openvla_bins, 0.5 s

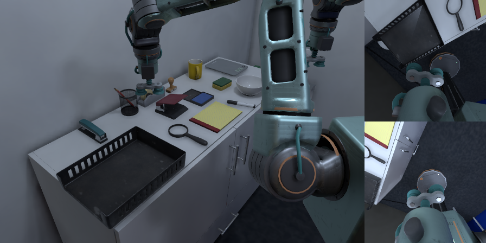R 385 -168 840, 0 83 56, 100 -5 8, 40. L -90 -81 781, 0 83 56, 100 -5 8, 40. Camera 695, 0 -83 -56

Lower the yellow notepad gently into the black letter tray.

128 128 128 128 128 128 255 142 127 152 128 128 128 255
